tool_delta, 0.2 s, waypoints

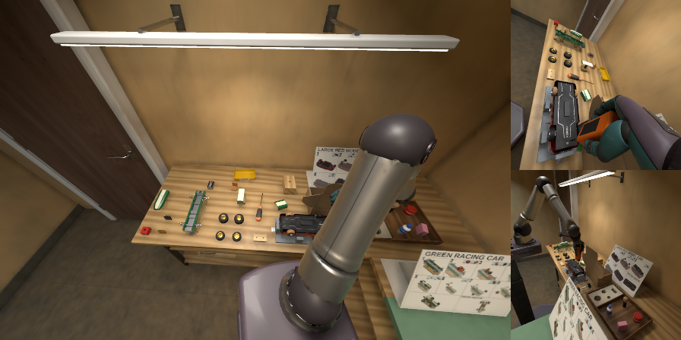R 367 652 380, 2 100 -1, -78 2 63, 36, tips 15 21 125, 21 71 126, 4 72 125, -13 71 122, -28 67 109. Base. Camera 926, 0 73 68, 100 0 0

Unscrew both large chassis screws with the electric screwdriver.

R499493504500500500485t502534489i499479494m500490496r501495499l500500500 B500500500
